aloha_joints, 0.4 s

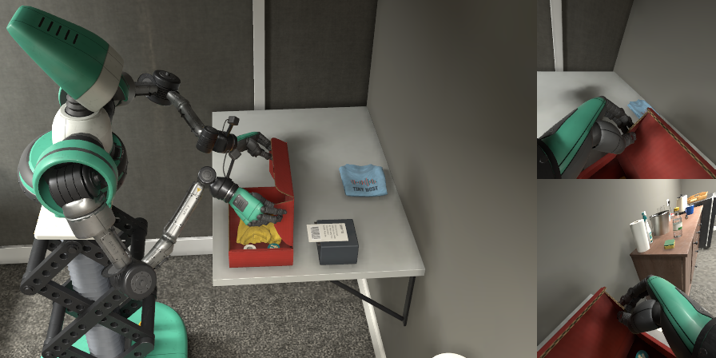R joints 23 14 -39 119 -35 -92 125, 538 -112 195, 80 23 -55, 28 -96 0, 1, tips 18 37 124, 25 55 126, 7 51 125, -10 43 56, -22 42 51. L joints 61 50 -76 123 1 -89 157, 550 154 195, 77 -33 -55, -40 -92 -1, 1, tips 18 -37 124, 23 -54 126, 7 -52 126, -10 -43 56, -22 -41 51. Torso joints 273. Base. Camera 376 -1496 1381, 8 79 -61, 100 -10 0
[1.066, 0.868, -1.333, 2.142, 0.009, -1.560, 2.743, 0.01, 0.018, -0.037, 0.124, 0.023, -0.054, 0.126, 0.007, -0.052, 0.126, -0.010, -0.043, 0.056, -0.022, -0.041, 0.051, 0.398, 0.253, -0.682, 2.069, -0.608, -1.610, 2.174, 0.01, 0.018, 0.037, 0.124, 0.025, 0.055, 0.126, 0.007, 0.051, 0.125, -0.010, 0.043, 0.056, -0.022, 0.042, 0.051, 0.273, 0.000, 0.000, 0.000]

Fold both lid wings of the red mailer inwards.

[1.000, 0.899, -1.379, 2.200, -0.139, -1.554, 2.825, 0.00, 0.014, -0.050, 0.119, 0.021, -0.041, 0.120, 0.006, -0.044, 0.122, -0.011, -0.042, 0.056, -0.021, -0.041, 0.051, 0.316, 0.309, -0.738, 2.122, -0.699, -1.550, 2.276, 0.00, 0.016, 0.050, 0.119, 0.020, 0.038, 0.119, 0.006, 0.047, 0.123, -0.010, 0.043, 0.056, -0.022, 0.042, 0.051, 0.272, 0.000, 0.000, 0.000]
